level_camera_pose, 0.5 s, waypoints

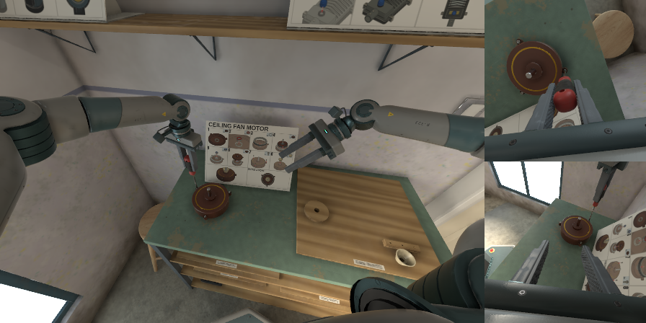R 148 437 441, -78 62 -10, -13 0 99, 60. L -211 541 521, -1 100 0, -89 -1 45, 33. Base. Camera 1587, 0 70 71, 100 0 0
R537609360422562490487500599060 L447635380499600500411499545033 B500500500

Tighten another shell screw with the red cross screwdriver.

L447637381500600500515500599023
